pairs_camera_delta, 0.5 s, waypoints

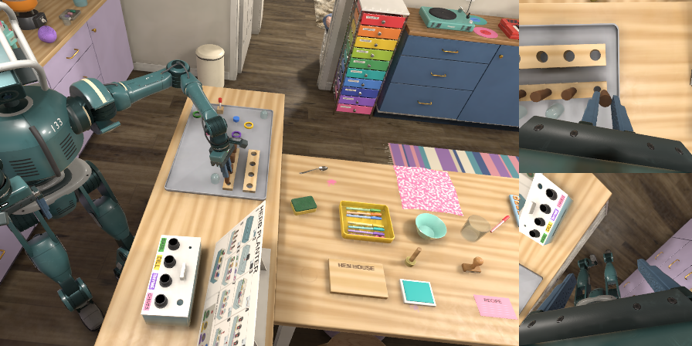R -540 125 803, -7 68 73, -67 51 -55, 110. L -122 -5 1344, 12 73 67, -34 67 -67, 21. Base. Camera 1084, 7 -69 -72

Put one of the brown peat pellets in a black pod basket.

R: position x=+0 y=+1 z=+0 | L: position x=-52 y=+91 z=-163 rotation rx=-0.7 ry=+6.3 rz=+7.5 grip=-3 | base forward=+0 left=+0 turn_left=+0.0
